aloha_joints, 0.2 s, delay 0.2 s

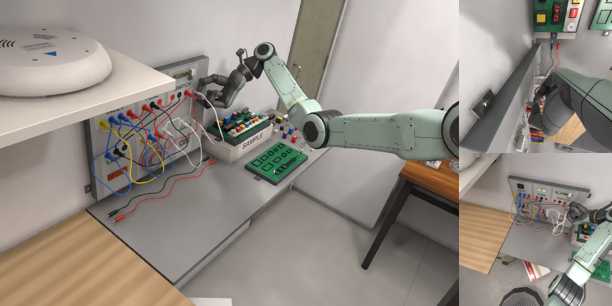R joints -12 54 57 50 -98 117, 751 368 288, -2 100 -6, -8 -6 -99, 0, tips 21 42 129, 25 66 132, 8 54 76, -13 51 68. Torso joints 732. Base. Camera -302 610 790, 78 -29 -55, -26 -96 13
[-0.215, 0.942, 0.994, 0.873, -1.713, 2.041, 0.00, 0.021, 0.042, 0.129, 0.025, 0.066, 0.132, 0.008, 0.054, 0.076, -0.013, 0.051, 0.068, 0.732, 0.000, 0.000, 0.000]

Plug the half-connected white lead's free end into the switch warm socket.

[-0.219, 0.955, 0.966, 0.872, -1.700, 2.031, 0.00, 0.026, 0.067, 0.114, 0.030, 0.042, 0.114, 0.008, 0.054, 0.077, -0.013, 0.051, 0.068, 0.732, 0.000, 0.000, -0.001]
